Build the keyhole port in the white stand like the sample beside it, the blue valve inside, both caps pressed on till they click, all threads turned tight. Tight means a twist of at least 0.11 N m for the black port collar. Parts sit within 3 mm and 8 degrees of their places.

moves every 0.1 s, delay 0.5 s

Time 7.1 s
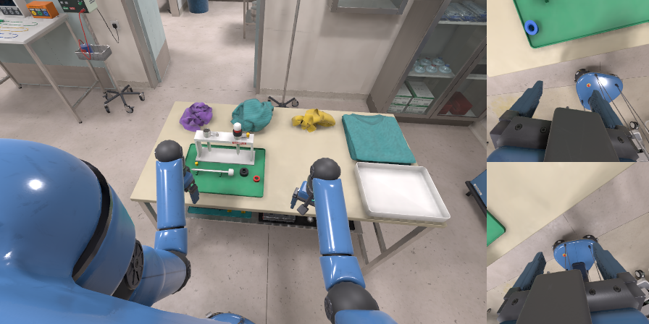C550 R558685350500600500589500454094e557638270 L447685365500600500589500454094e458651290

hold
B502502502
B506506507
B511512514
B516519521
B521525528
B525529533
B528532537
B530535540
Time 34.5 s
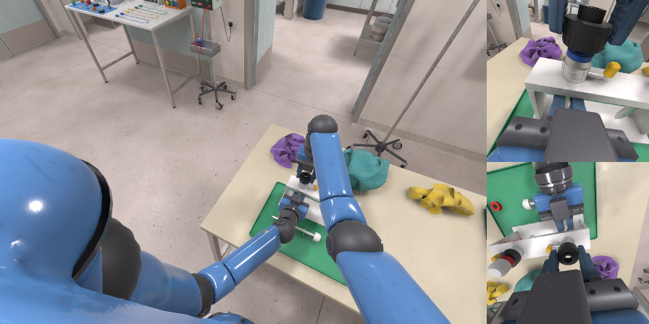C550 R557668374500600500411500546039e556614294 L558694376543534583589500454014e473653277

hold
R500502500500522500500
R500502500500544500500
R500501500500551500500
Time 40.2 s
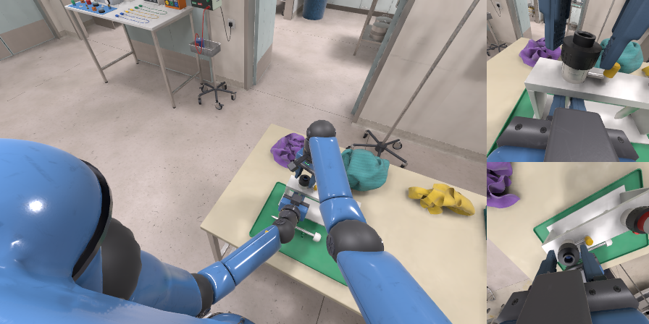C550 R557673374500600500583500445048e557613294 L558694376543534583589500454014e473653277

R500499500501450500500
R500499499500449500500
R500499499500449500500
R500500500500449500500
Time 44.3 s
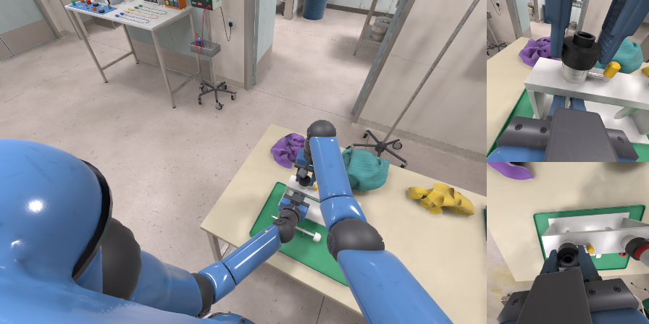C550 R557673374500600500579500438039e557613294 L558694376543535583589500454014e473653278

R500499500500552500500
R500499499500552500500
R500499499500551500500
R500500499500551500500
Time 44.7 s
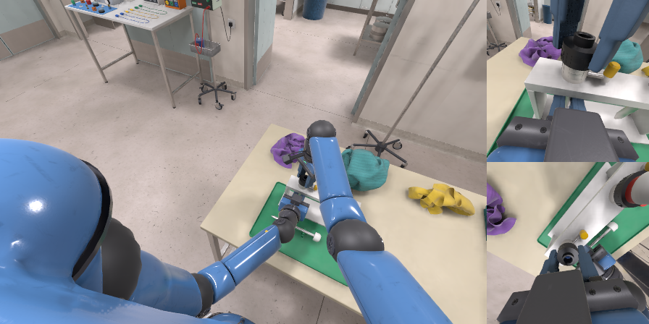C550 R557673374500600500522500402039e557613294 L558694376543535583589500454014e473653278

R500500500499551500500
R500499500499548500500
R500499500500529500500
R500499500500510500500
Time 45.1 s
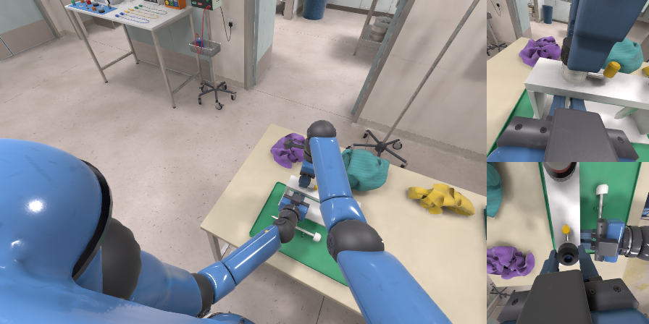C550 R557673374500600500446500416039e557614294 L558694376543535583589500454014e473653277

hold
hold
hold
hold
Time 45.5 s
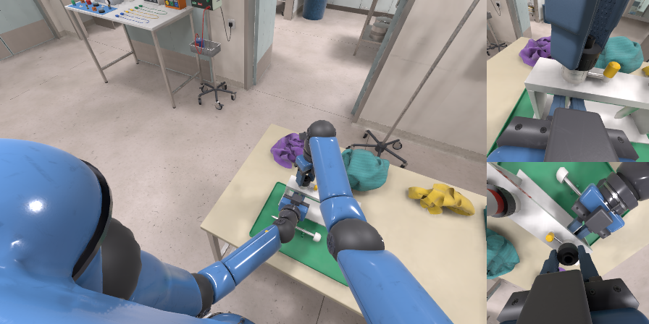C550 R557673374500600500404500472039e557613294 L558694376543535583589500454014e473653278

hold
R500498499
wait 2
R500499499500500500510
R500499499500500500509
hold
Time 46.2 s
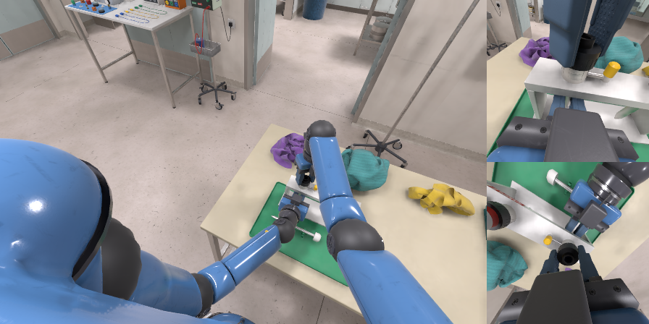C550 R557673374500600500403500476039e557613294 L558694376543535583589500454014e473653277

hold
hold
hold
R499500500500496500500
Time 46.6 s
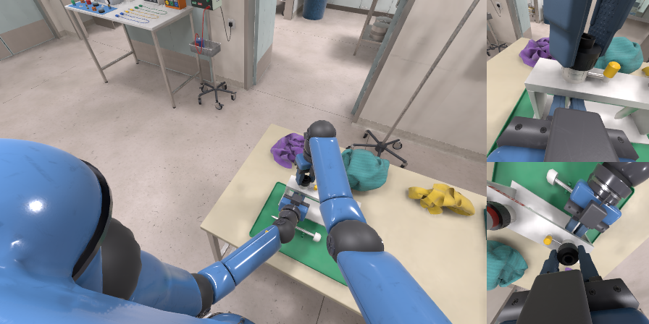C550 R557673374500600500403500476039e557614294 L558694376543534584589500454014e473653277

R499500500500478500500
R500499500500459500500
R500499500500451500500
R500500499500449500500
R500500499500449500500
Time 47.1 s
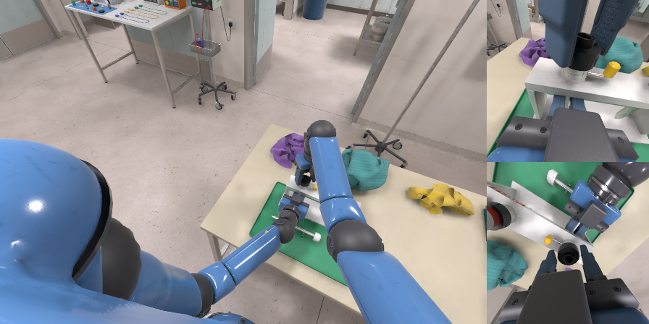C550 R557673374500600500404500473048e557613294 L557694376543534584589500454014e473653277

R500500500500449500500
R500499500500449500500
R500499499500449500500
R500500499500448500500
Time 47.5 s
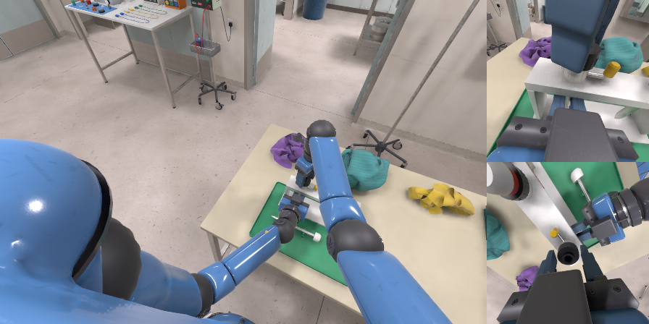C550 R557672374500600500435500424048e556613294 L558694376543534583589500454014e473653277

R500500499499449500500
R500500500499449500500
R500499500500449500500
R500499500500449500500
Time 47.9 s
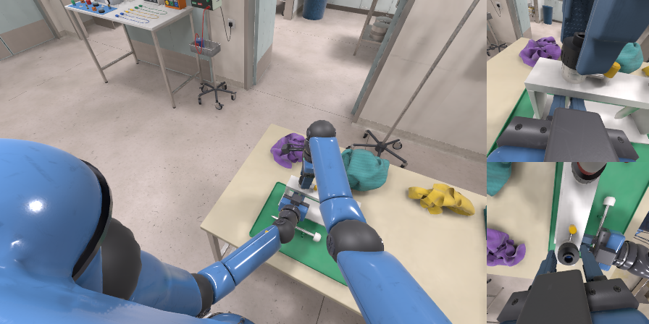C550 R557672374500600500508500400048e556614294 L558694376543534583589500454014e473653277

R500499500500449500500
R499499500500449501500
R500500499500449500500
R500500499500449500500
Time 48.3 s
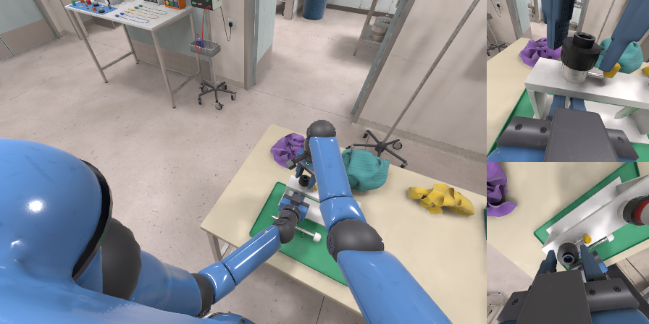C550 R557673374500600500576500435048e557613294 L558694376543534583589500454014e473653277

R499500500500449500500
R500499500500449500500
R500499499500448500500
R500499500500448500500
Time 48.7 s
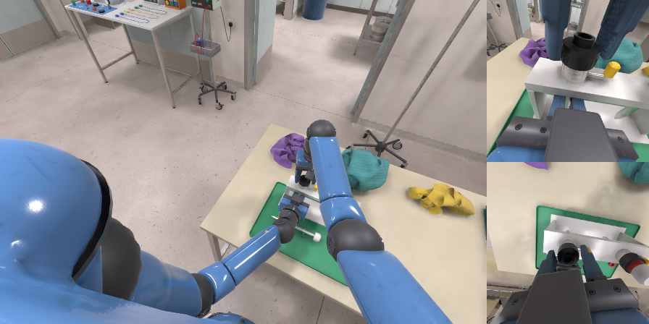C550 R557672374500600500600500508048e557613294 L558694376543534583589500454014e473653277

R500500500500449500500
R500500500500449500500
R500500499500449500500
R500499499500449500500
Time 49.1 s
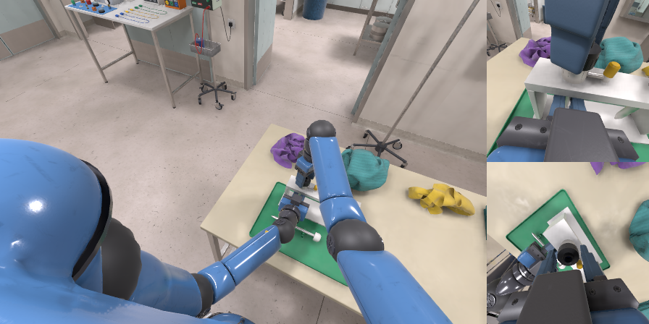C550 R557673374500600500565500576048e557613294 L558694376543534583589500454014e473653277

R500499499500453500500
R500499500500471500500
R500500500500490500500
hold
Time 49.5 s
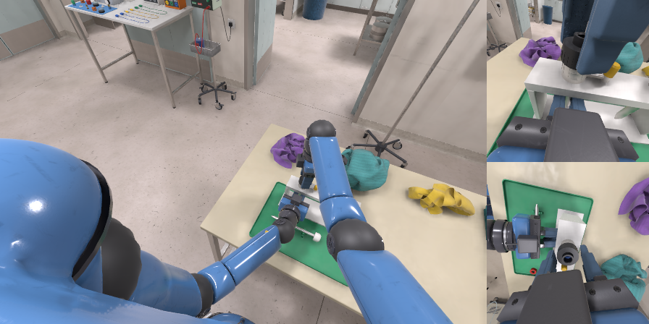C550 R557673374500600500492500600048e557613294 L558694376543534583589500454014e473653277

hold
R500499499500500500460
R500499499500500500460
R500500500500500500460
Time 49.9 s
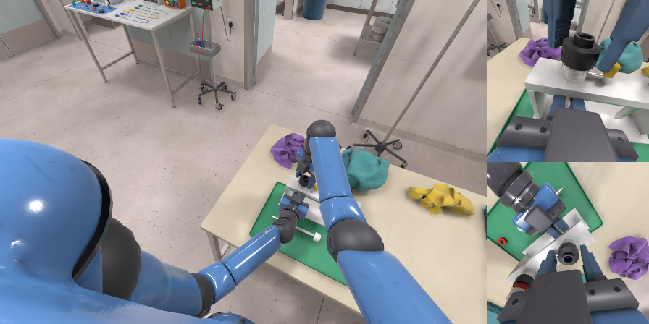C550 R557673374500600500441500580048e556613294 L558694376543534583589500454014e473653277

hold
R499499500500500500460
hold
R500499500500504500500
R500499499500522500500
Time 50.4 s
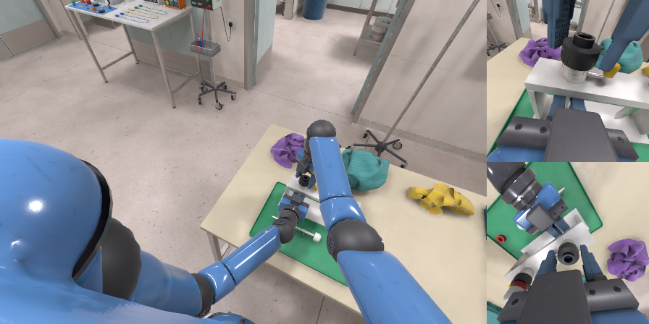C550 R557673374500600500440500580040e557613294 L558694376543534583589500454014e473653277

R500499500501541500500
R499500500500549500500
R500500500500551500500
R500499500501551500500
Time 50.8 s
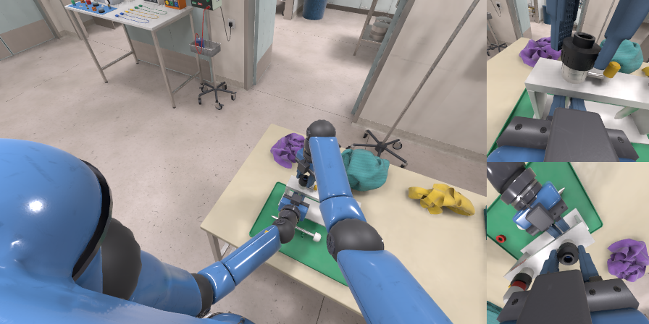C550 R557673374500600500442501582039e556613294 L557694376543534583589500454014e473653277

R500499500501551500500
R500500500500551500500
R500500500500551500500
R500499500500551500500
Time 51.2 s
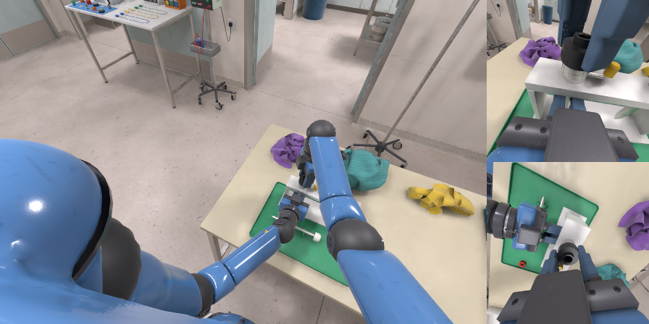C550 R557673374500600500517500598039e557613294 L558694376543534583589500454014e473653277

R500499500500551499500
R500500500500551499500
R500500500500551499500
R500500500500551499500
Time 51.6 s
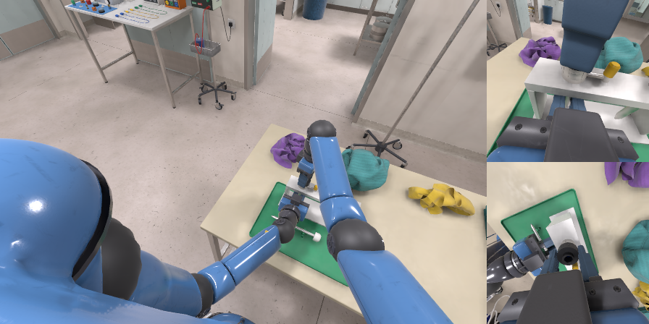C550 R557673374500600500576501565039e557613294 L558694376543534583589500454014e473653278

R500500500500551499500 L500499500501500500500
R500501500500551499500
R500501499500551500500
R500501499500551500500 L499499499
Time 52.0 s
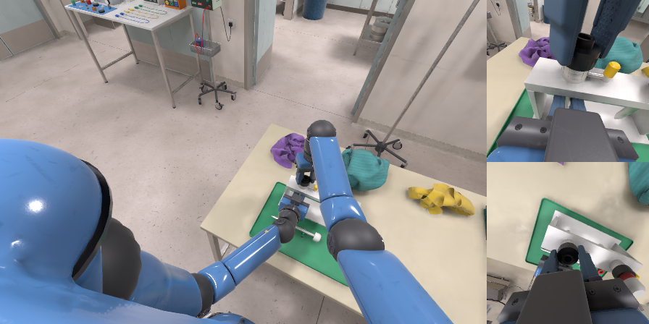C550 R557673374500600500600500493039e557613294 L558694376543535583589500454014e473653278

R500502499500551500500
R500502499500551500500 L499499499501499500500
R500502499499551500500 L499499500501498500500
R500503500499551500500 L500499500500497500500
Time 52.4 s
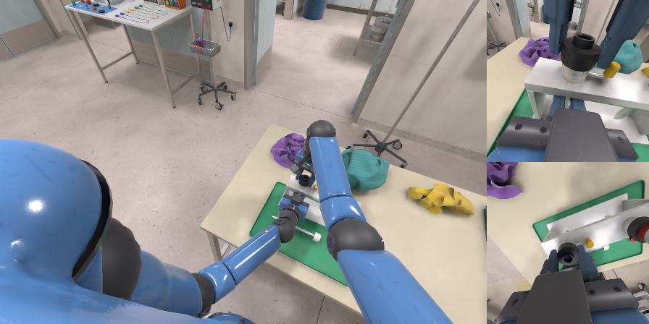C550 R557673374500600500566500425039e557613294 L558694376543534583589500454014e473653278

R500503500499551500500 L500499500501496500500
R500503499499551500500 L500499500501497499500
R500504499500549500500 L500499500501497500500
R500504499499537500500 L499499500501497500500
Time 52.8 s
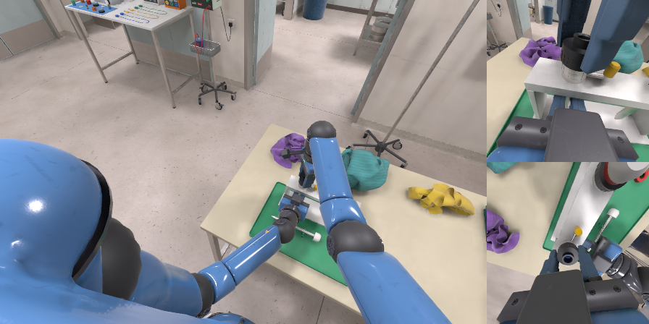C550 R557673374500600501493501400039e557614294 L558694376542534584589500455014e473653278

R500505499499525500500 L500499500500497500500
R500506499500519500500 L500499500500496500500
R500506499500518500500 L500499500501496500500
R500507500499518501500 L500499500501496500500
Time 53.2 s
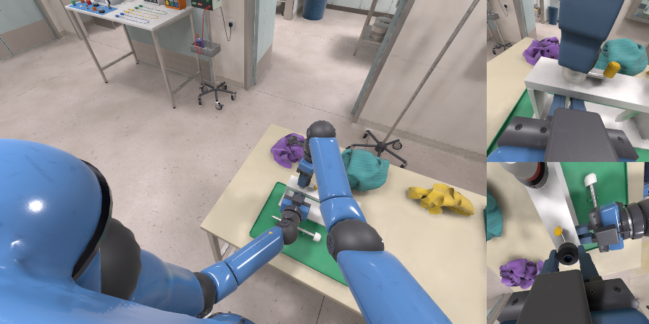C550 R557673374500600501426501433039e557614294 L558694376538534586592500460014e475653278

R500507500499516501500 L500499500500496500500
R500507499500511500500
hold
hold
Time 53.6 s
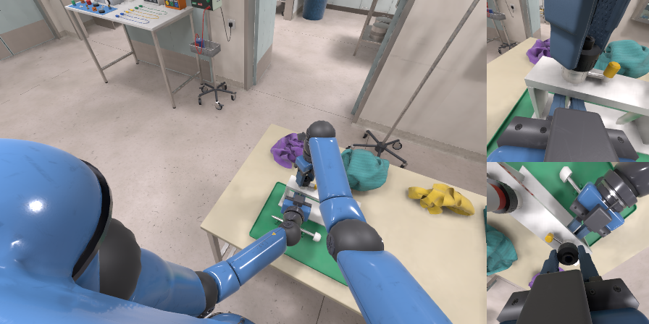C550 R557673374501600500408501461039e557613294 L557694376534534588593500464014e476652279

R501503499499500501510 L501499500500500500514
R501500499499500501509
R500499499
R500499499500500500500
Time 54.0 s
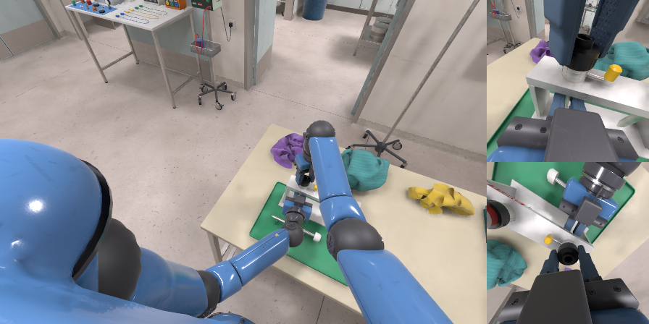C550 R557673375501600500403501475039e557613295 L557694376531534589594500467014e477652279

hold
hold
hold
hold
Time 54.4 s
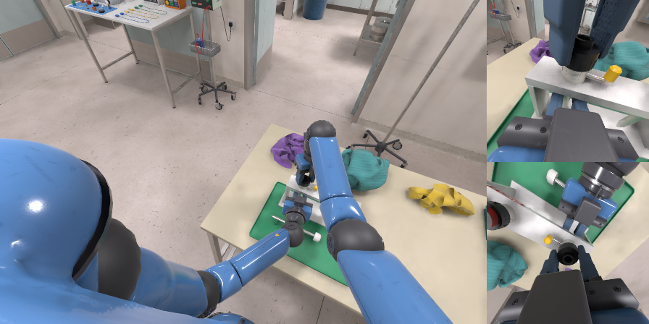C550 R557673374500600500403500476039e557613294 L557694376531534589594500467028e477652279

hold
hold
hold
R500490500 L496496488
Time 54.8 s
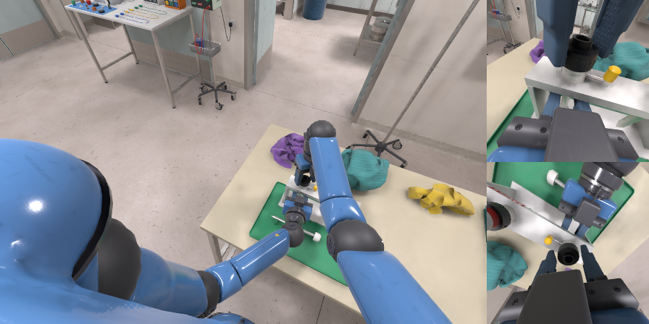C550 R557673374500600500403500476048e557613294 L557693376531534589594500467028e477652279

R501482499501500500500 L492491478
R504482492504500500500 L491491477
R507488483506499500500 L493492480500502502500
R514494474507498499500 L495495484499505506500
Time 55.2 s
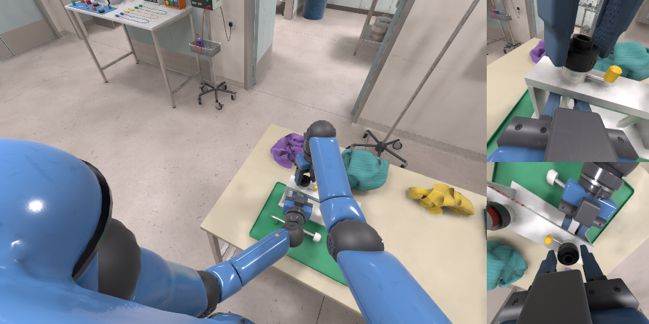C550 R557673374500600500403500476048e557613294 L557694376531534589594500467028e477652279

R519500466509496499500 L498497488498508510500
R523506461509492498500 L498498490497511512500
R525511459508489497500 L498498490496512513500
R526514459506487496500 L498499490496512513500
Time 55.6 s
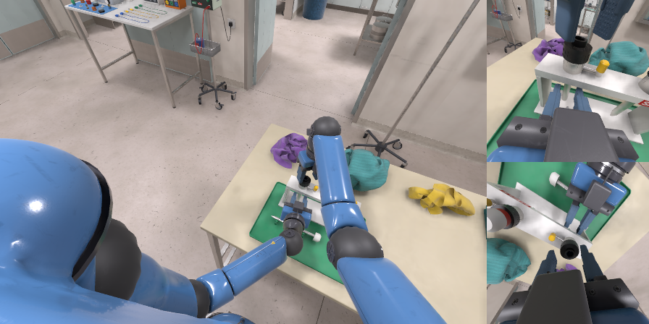C550 R559666371500600505403501475048e558621288 L554690367531535588594501466028e470654273

R526517460504486495500 L498499491496513513500
R526520461502486494500 L497499491496513513500
R526523462499486495500 L497499491496513513500
R526527464496486496500 L498500491496514513500
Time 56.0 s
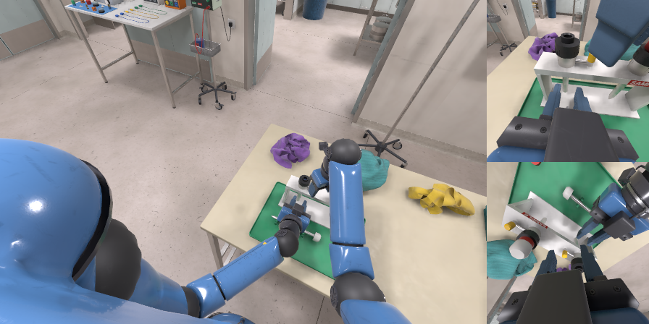C550 R568668355501598519407508465048e561638269 L553689362538545581586515452028e464654270

R525531466494486496500 L497500491496514513500
R523535470492487498500 L497499492495514512500
R520539473490487499500 L497499491494514511500
R515543479489488501500 L497500491494514511500
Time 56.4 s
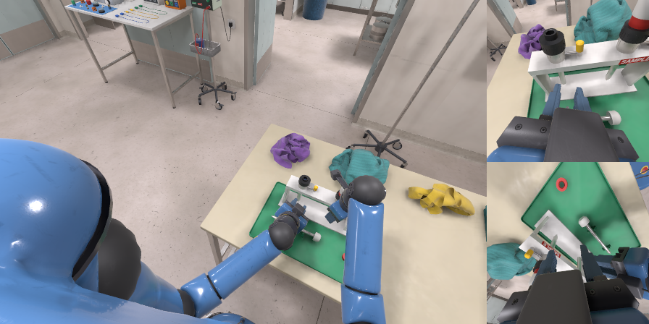C550 R580676337504597523417516446048e563648251 L552689358543558570571527435028e463654269

R510544486489489502500 L496500491495514511500
R505535492492493502500 L496499491494514511500
R501525496495498501500 L496499491493514510500
R500513499 L496499492494511508500
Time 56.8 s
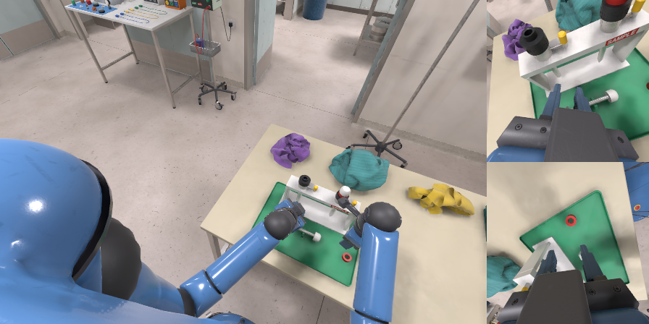C550 R590692324504599513431512428048e564651242 L551689354544571555549532419028e464654270

R499503500500500500500 L497499493496507505500
R499499500 L499499495498503503500
L499499498
L500500500500500500500
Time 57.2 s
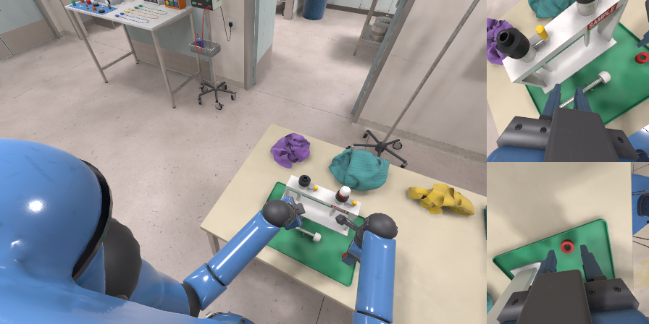C550 R593708319500600500439500421048e566650244 L549688349542582538525530408028e467654273

L500500500
hold
hold
R501504501
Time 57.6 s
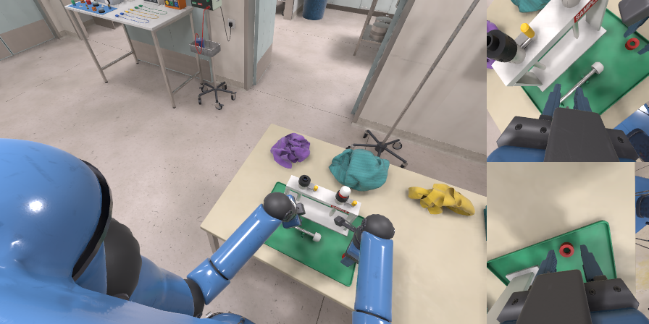C550 R593709319500600500439500421048e566650244 L548688347540586532518527405028e468654275

R501508502
R501509501
R500509500
hold
